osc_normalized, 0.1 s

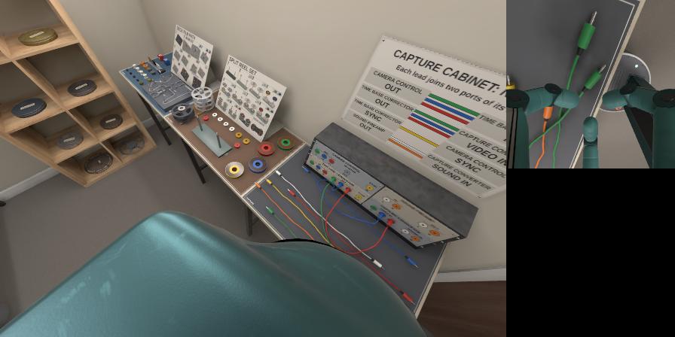R 276 -261 895, 0 1 -100, -96 29 0, 32, tips 0 -24 137, 21 12 136, -21 12 137. Base. Camera 81 48 1614, 40 37 -84, 68 -73 0

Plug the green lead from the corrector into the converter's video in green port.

[-0.001, -0.004, -0.051, 0.000, 0.000, 0.000, 0.57, 0.000, 0.000, 0.000, 0.000, 0.000, 0.000, 0.000, 0.000, 0.000, 0.000, 0.000, 0.000]
